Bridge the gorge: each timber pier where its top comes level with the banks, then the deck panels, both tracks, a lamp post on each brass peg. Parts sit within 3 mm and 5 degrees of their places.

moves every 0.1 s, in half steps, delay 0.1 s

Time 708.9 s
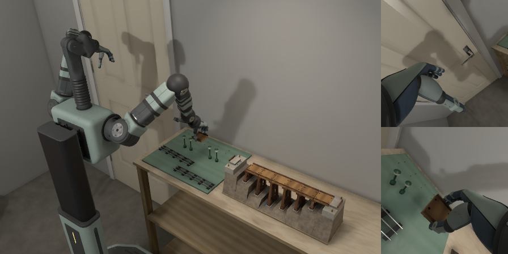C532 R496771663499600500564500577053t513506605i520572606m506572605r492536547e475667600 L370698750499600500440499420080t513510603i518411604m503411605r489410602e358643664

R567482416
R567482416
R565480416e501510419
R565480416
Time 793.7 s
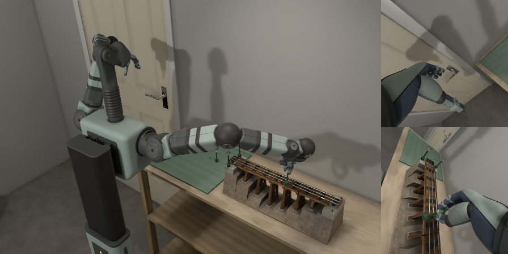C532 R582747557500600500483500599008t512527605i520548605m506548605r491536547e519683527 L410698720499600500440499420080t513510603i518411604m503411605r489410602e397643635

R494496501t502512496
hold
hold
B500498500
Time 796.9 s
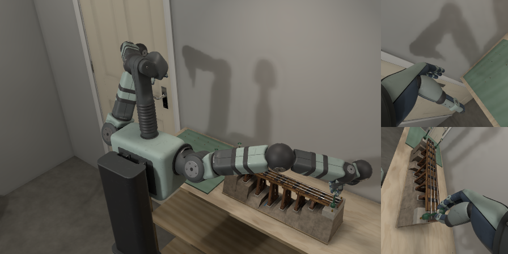C532 R620750525500600500483500599008t513528604i520548605m506548605r491536547e556685495 L448698687499600500439499420080t513510603i518411604m503411605r489410602e434643602

R494504501
hold
hold
hold
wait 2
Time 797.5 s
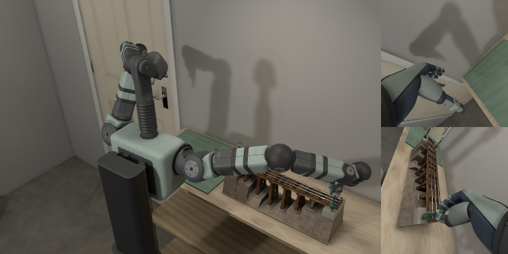C532 R619752525500600500483500599008t513528604i520548605m506548605r491536547e557685495 L448698687499600500439499420080t513510603i518411604m503411605r489410602e434643602

hold
hold
hold
R496498499
hold
hold
hold
R494496499
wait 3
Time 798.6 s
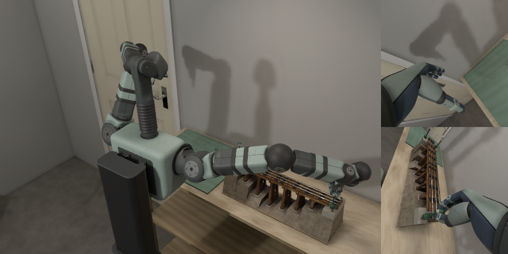C532 R619751525500600500483500599008t513528604i520548605m506548605r491536547e556685495 L448698687499600500439499420080t513510603i518411604m503411605r489410602e434643602

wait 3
R498500498
R498504498
R500508498
R500510500
R496510499
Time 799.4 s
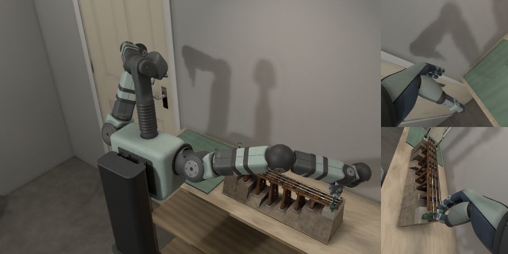C532 R620753525500600500483500599008t513528604i520548605m506548605r491536547e557686495 L448698687499600500439499420080t513510603i518411604m503411605r489410602e434643602

R496510499
R496508499
R496508501
R496508501
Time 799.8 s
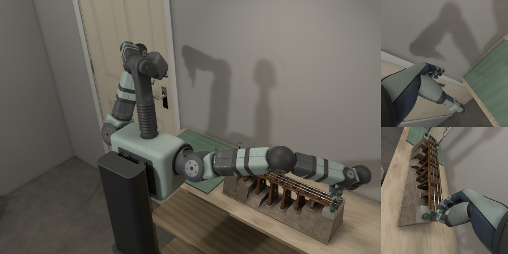C532 R620755525500600500483500599008t513528604i520548605m506548605r491536547e558688495 L448698687499600500439499420080t513510603i518411604m503411605r489410602e434643602

hold
R496502499
R496498499
hold
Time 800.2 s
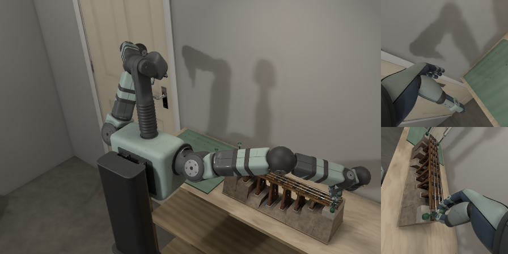C532 R620756525500600500483500598007t513528604i520548605m506548605r491536547e558688495 L448698687499600500439499420080t513510603i518411604m503411605r489410602e434643602

hold
hold
hold
hold
Rt501507498i500497499m499497499
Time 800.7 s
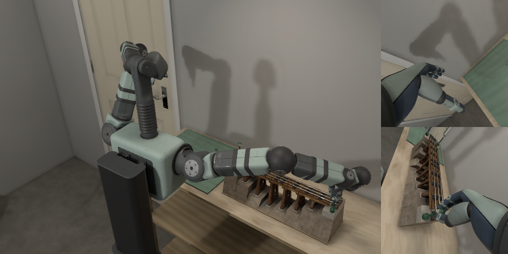C532 R620756525500600500483500599008t513527604i520548605m505548606r491536547e558688495 L448698687499600500439499420080t513510603i518411604m503411605r489410602e434643602

Rt500501500i500499500m500499500
Rt500499500i500501500m500501500
hold
Rt500499500i500501500m500501500
Ri500501500m500502500
Rt500496500i500505500m500505500
Rt500492500i499510500m500510500r500499504
Rt500490500i499512500m500511500r500498505
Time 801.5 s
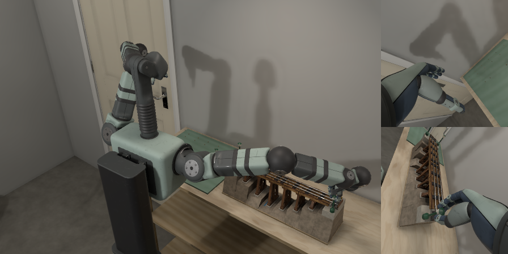C532 R620756525500600500483500599016t512524605i520552606m506552606r491536547e558688495 L448698687499600500439499420080t513510603i518411604m503411605r489410602e434643602

Ri500509500m500509500r500498506
Rt500497500r500499505
hold
hold
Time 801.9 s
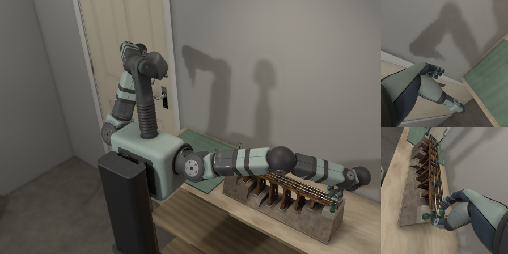C532 R620756525500600500483500599034t512516605i520562606m506562606r491534554e558688495 L448698687499600500439499420080t513510603i518411604m503411605r489410602e434643602

hold
R496486501
R496464501r500500501
R486446516
R468446545
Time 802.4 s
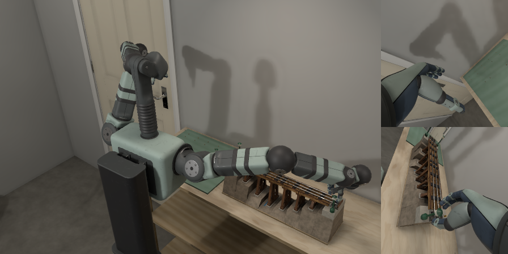C532 R620753525500600500483500599034t512516605i520562606m506563606r491534555e557686495 L448698687499600500439499420080t513510603i518411604m503411605r489410602e434643602

R452460573
R442486589498498500500
R438506595
R438514595
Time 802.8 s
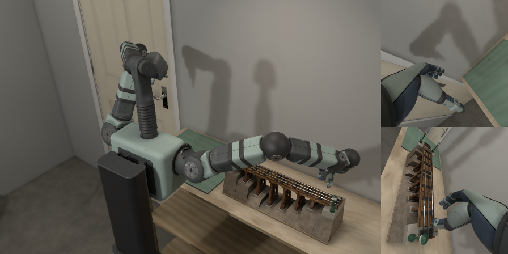C532 R612746538500600499482501598034t512516605i520562606m506563606r491534556e553674499 L448698687499600500439499420080t513510603i518411604m503411605r489410602e434643602

R436510596
R436506594502500500500
R434502594
R432500594e491480536
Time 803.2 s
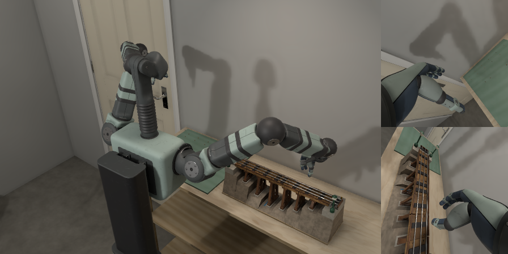C532 R599749559500600499482501598034t512516605i520562606m506563606r491534556e550667508 L448698687499600500439499420080t513510603i518411604m503411605r489410602e434643602

R430498594
R432500592
R432500592
R429498588
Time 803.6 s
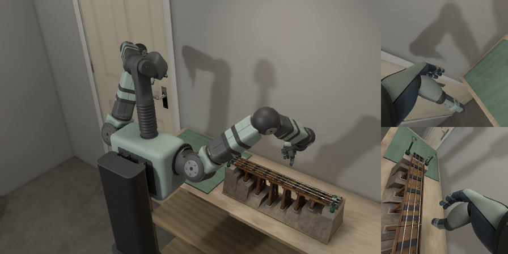C532 R586750579500600499482501598034t512516605i520562606m506563606r491534556e548662516 L448698687499600500439499420080t513510603i518411604m503411605r489410602e434643602

R427498589
R427498589
R427498589
R425498589
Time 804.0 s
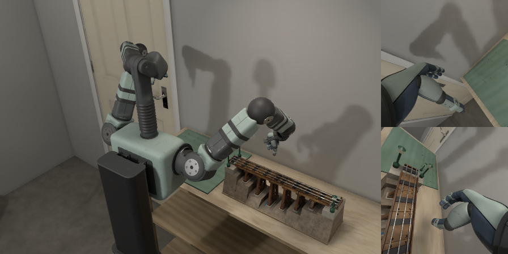C532 R572750599500600499482501598034t512516605i520562606m506563606r491534556e546659528 L448698687499600500439499420080t513510603i518411604m503411605r489410602e434643602

R425496585
R423494585
R423494583
R421494584
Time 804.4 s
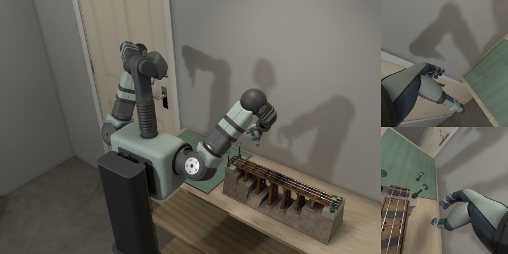C532 R556750618500600499482501598034t512516605i520562606m506563606r491534556e541658542 L448698687499600500439499420080t513510603i518411604m503411605r489410602e434643602

R422498581
R424512579
R425532575
R433554568
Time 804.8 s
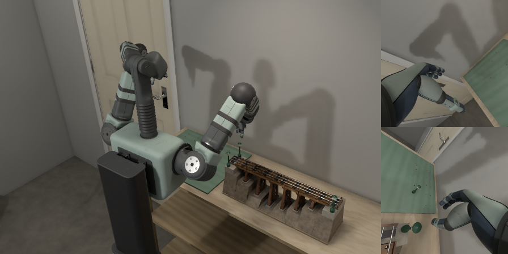C532 R540751636500600499482501598034t512516605i520562606m506563606r491534556e534659556 L448698687499600500439499420080t513510603i518411604m503411605r489410602e434643602

R438570561
R441576555
R443578552
R443580552
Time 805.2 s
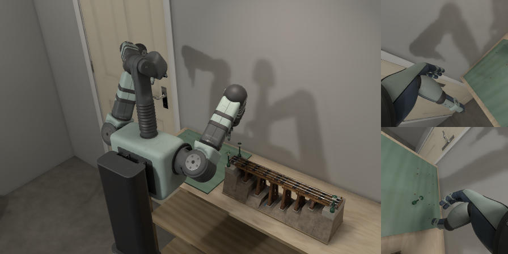C532 R526765650500600499482501598034t512516605i520562606m506563606r491534556e529669572 L448698687499600500439499420080t513510603i518411604m503411605r489410602e434643602

R446574548
R457564538
R471548524
R485530510
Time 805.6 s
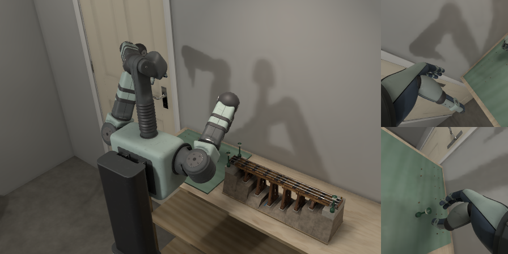C532 R516780660500600499482501598034t512516605i520562606m506563606r491534556e523683584 L447698687499600500439499420080t513510603i518411604m503411605r489410602e434643602

R496516501
R502510498
R502504498
hold
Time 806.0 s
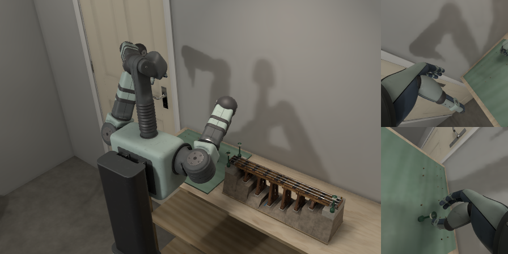C532 R513785662500600499482501598034t512516605i520562606m506563606r491534556e522688586 L447698687499600500439499420080t513510603i518411604m503411605r489410602e434643602

hold
hold
hold
R503498495
R505500493
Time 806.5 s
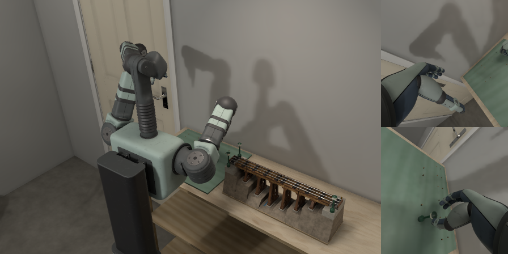C532 R514786662500600499482500598034t512516605i520562606m506563606r491534556e522688587 L447698687499600500439499420080t513510603i518411604m503411605r489410602e434643602

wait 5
R500498498
hold
hold
R500510498t500503500i500497500m500498500
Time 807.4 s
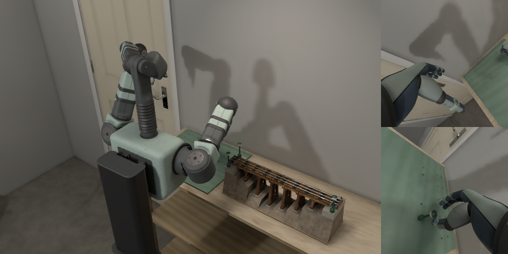C532 R514786662500600499482500598034t512516605i520562606m506563606r491534556e523688586 L447698687499600500439499420080t513510603i518411604m503411605r489410602e434643602

R500522498t500506500i500494500m500494500
R500528498t500506500i500494500
R500526498t500506500i500494500m500494500
R500518498t500505500i500494500m500494500
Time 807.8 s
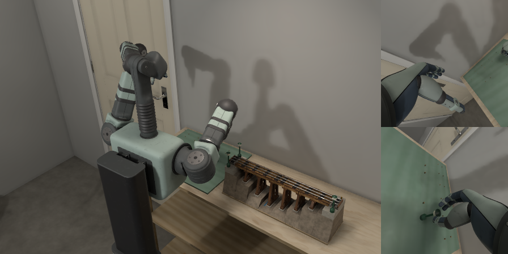C532 R514791662500600499482501598024t513521605i520557606m506558606r491534556e523691587 L447698687499600500439499420080t513510603i518411604m503411605r489410602e434643602

R500508498t500505500i500494500m500494500
R499502496t500505500i500494500m500494500
R499500496t500506500i500493500m500494500
Rt500506500i500493500m500494500
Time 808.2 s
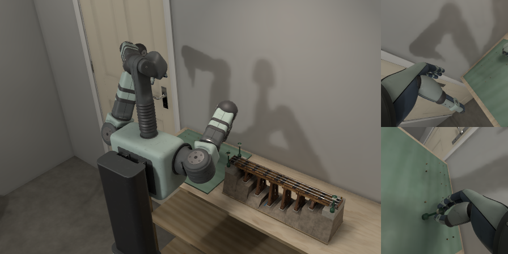C532 R514793662500600500481500598011t513526605i520550606m506551606r491534556e523693588 L447698687499600500439499420080t513510603i518411604m503411605r489410602e434643602

Rt500501499i499499499m500494499
Rt501506498i499496498m499498498
Rt501512496i498495497m499497497r500500498
Rt502515496i499493498m499496498
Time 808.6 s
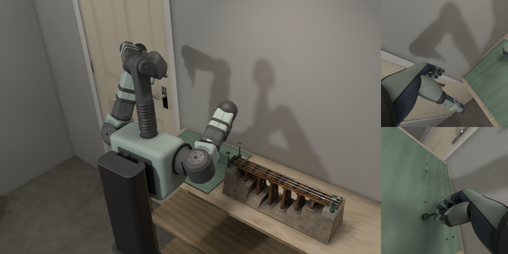C532 R514793662500600500482500598009t512526605i520548606m505548606r491534556e523694588 L447698687499600500439499420080t513510603i518411604m503411605r489410602e434643602

Rr500500497
R500494498m500495498
R499476496i498492497r500500498e507488493
R503452494i497491497m500494497r500500498
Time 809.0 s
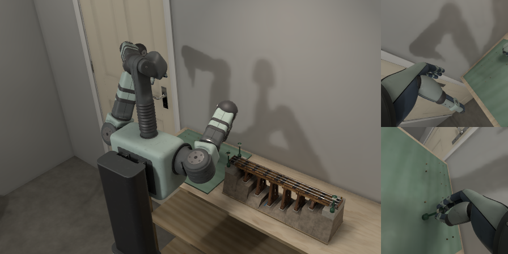C532 R514792662500600499482500598007t512529605i521549606m505548606r491534553e523693588 L447698687499600500439499420080t513510603i518411604m503411605r489410602e434643602

R521432477500504500500t501512496r500500498
R539420458500508500500t501513496r500500498
R553416444500512502500r500501498
R556420440500512502500r500501498
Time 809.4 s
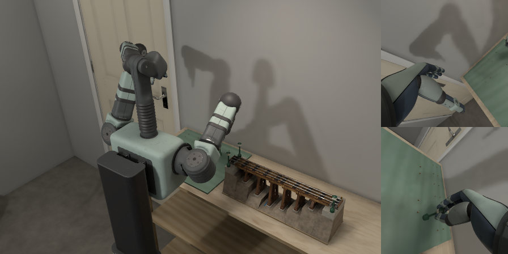C532 R520778657500600500486500599007t512529605i520549606m505548605r491534550e526682582 L447698687499600500439499420080t513510603i518411604m503411605r489410602e434643602

R556422440500512500500
R557424442500512500500r500501498
R560428439500512500500
R562436435498512500500
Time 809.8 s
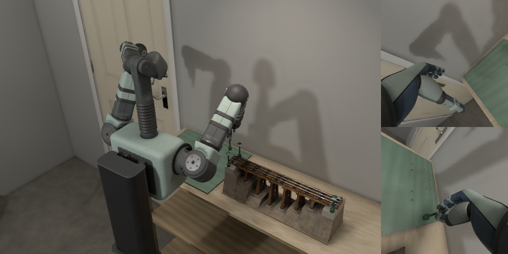C532 R532761644500600500495500600007t512529605i520548606m505548605r491535548e530667568 L448698687499600500439499420080t513510603i518411604m503411605r489410602e434643602

R569454428498514500500
R576472423500516500500
R578490421500516500500
R578498421500516500500
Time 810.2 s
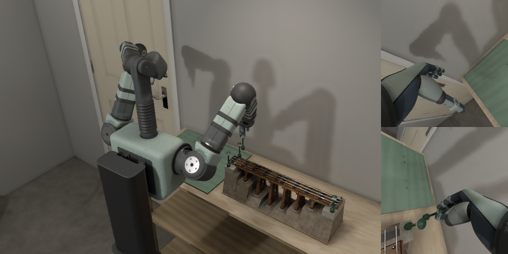C532 R547753629500600500506500600007t512529605i520548606m505548605r491536547e535658553 L447698687499600500439499420080t513510603i518411604m503411605r489410602e434643602

R578502421500516500500
R578500421498518498500
R578498421498518498500
R578496421500516500500
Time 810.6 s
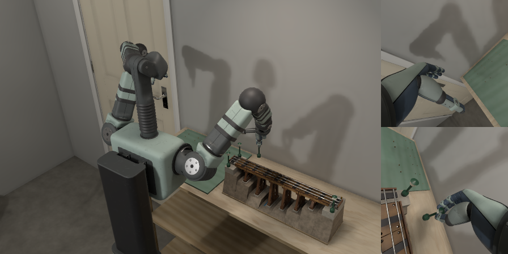C532 R564753612500600500518500598007t512529605i520548606m505548605r491536547e541657540 L448698687499600500439499420080t513510603i518411604m503411605r489410602e434643602

R576496421500516500500e526510438
R578496421500516500500
R580496420500516500500
R578496421500516498500
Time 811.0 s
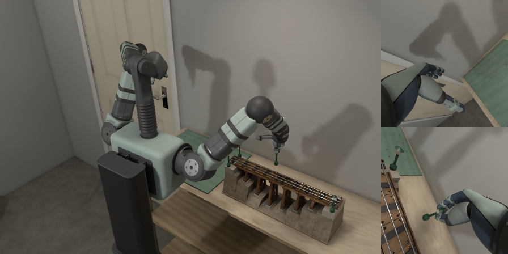C532 R581752596500600500530500595007t512529605i520548606m505548605r491536547e545659526 L448698687499600500439499420080t513510603i518411604m503411605r489410602e434643602

R578494421498518498500
R576494423498518500500
R576494423500518500500
R576494423500516500500
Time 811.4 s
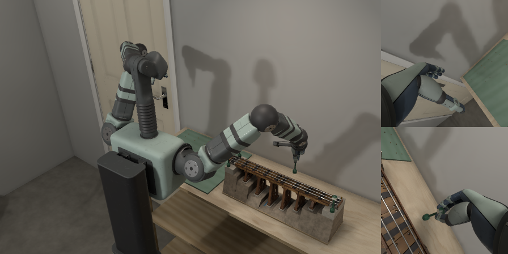C532 R598751579500600500542500591007t512529605i520548606m505548605r491536547e547661516 L448698687499600500439499420080t513510603i518411604m503411605r489410602e434643602

R576490421500516498500
R576488421500516498500
R576484423500518500500
R576482421500518500500
